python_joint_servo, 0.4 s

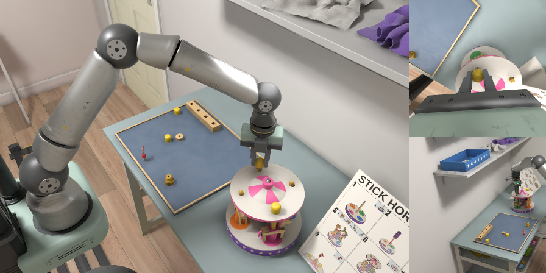R joints 2 37 -33 87 22 62 -85, 561 -238 976, 1 -1 -100, 70 -71 1, 24. Torso joints 502. Camera 55 -749 1708, 40 63 -67, 83 -56 -3
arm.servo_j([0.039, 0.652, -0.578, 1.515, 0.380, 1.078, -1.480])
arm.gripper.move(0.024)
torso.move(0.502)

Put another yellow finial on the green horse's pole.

arm.servo_j([0.049, 0.662, -0.566, 1.523, 0.388, 1.064, -1.496])
arm.gripper.move(0.014)
